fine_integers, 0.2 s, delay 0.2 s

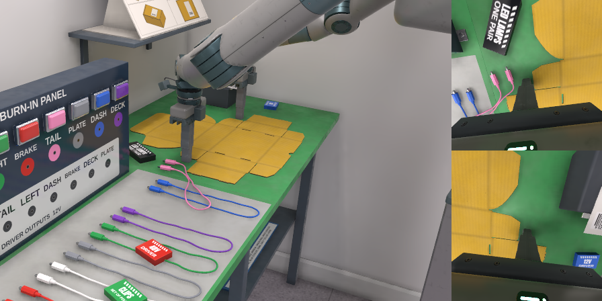R 713 -310 12, 0 0 -100, 21 -98 1, 0. L 628 90 12, 0 0 -100, 21 -98 0, 0. Base. Camera -193 1144 629, 50 -77 -40, -82 -57 7
71288,-30995,1203,31196,3242,29,0,62841,8978,1200,-31231,-3278,2,0,0,0,0

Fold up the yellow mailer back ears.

71087,-29787,853,31214,3251,11,0,63089,7892,896,-31242,-3277,23,0,20,16,2
